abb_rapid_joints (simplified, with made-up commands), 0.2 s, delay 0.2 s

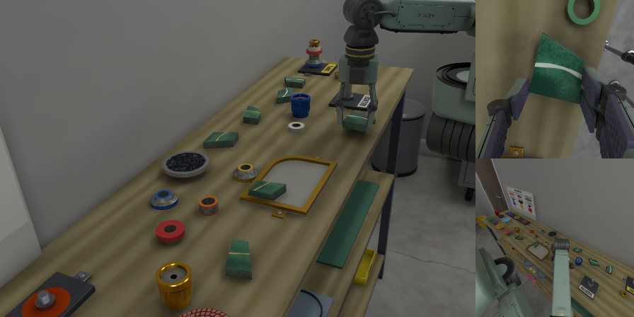R joints 99 105 -63 137 -60 97 116, 484 -125 47, 0 0 -100, -96 -29 0, 56. Torso joints 587. Base. Camera 114 868 526, 51 -71 -49, -83 -56 -6
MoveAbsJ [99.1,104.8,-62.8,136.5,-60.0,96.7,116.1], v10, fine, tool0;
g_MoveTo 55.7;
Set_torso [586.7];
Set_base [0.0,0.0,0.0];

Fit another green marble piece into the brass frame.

MoveAbsJ [90.8,107.8,-58.1,134.8,-54.7,98.1,110.8], v200, fine, tool0;
g_MoveTo 48.0;
Set_base [-0.1,-0.2,0.0];
